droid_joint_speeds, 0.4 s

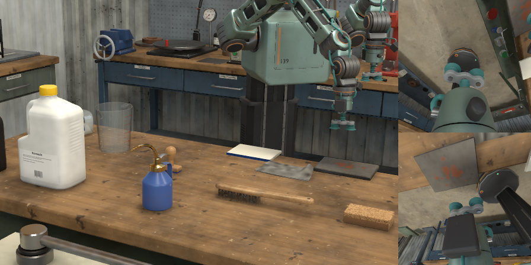R joints 129 -11 17 87 10 -38 57, 597 -75 110, 6 0 -100, -69 -72 -5, 40. L joints 146 9 43 113 38 -39 8, 464 99 226, 0 0 -100, 0 -100 0, 40. Torso joints 712. Camera 2210 -1053 636, -91 29 -28, 30 95 1

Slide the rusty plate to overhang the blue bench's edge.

[0.04, 0.00, 0.05, -0.03, 0.00, -0.17, 0.02, 0.00, 0.00, 0.00, 0.00, 0.00, 0.00, 0.00, 0.00, 0.00, 0.000]
